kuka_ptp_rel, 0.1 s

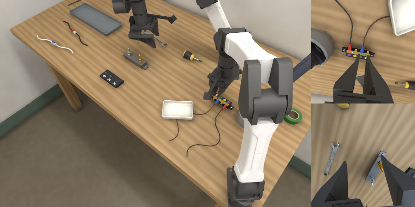R joints 1 30 68 87 92 3, 398 -297 118, -9 -3 -100, 3 100 -4, 75. L joints 79 21 88 67 84 -45, 138 -44 78, -9 -9 -99, 82 -57 -2, 15. Camera 251 514 773, 12 -58 -81, -99 -14 -5

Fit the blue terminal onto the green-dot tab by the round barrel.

L: PTP_REL {A1 -0.15, A2 -0.29, A3 -0.77, A4 1.11, A5 0.00, A6 -0.10}
